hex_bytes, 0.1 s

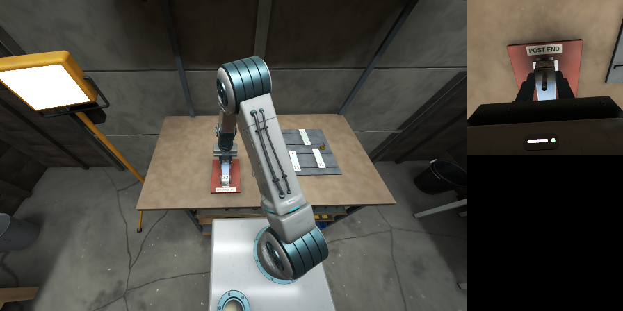R -42 728 491, -3 100 -1, 100 3 3, 35. Base. Camera 795, 0 81 59, 100 0 0

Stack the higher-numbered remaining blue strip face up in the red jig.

7FD7FA8167D180F7FBBBE800800800
